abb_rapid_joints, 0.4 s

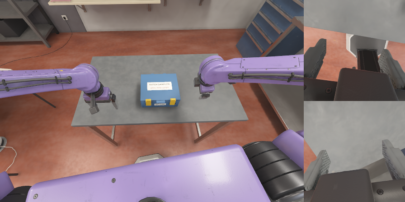R joints 156 61 19 136 -78 -82 7, 425 -316 192, 30 -25 -92, 93 -13 34, 94. L joints 127 42 47 121 -53 -75 78, 419 162 162, 0 0 -100, -14 -99 0, 94. Torso joints 836. Base. Head -10 60. Camera 116 -11 675, 49 -9 -87, -17 -98 0
T_ROB_R: MoveAbsJ [155.6,60.6,18.6,135.7,-78.0,-81.6,6.9], vmax, fine, tool0;
T_ROB_R: g_MoveTo 93.6;
T_ROB_L: MoveAbsJ [127.1,41.9,46.7,121.3,-52.6,-74.6,77.6], vmax, fine, tool0;
T_ROB_L: g_MoveTo 93.9;
Set_torso [835.9];
Set_base [0.0,0.0,0.0];
Set_head [-10.0,60.0];

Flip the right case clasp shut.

Stop;
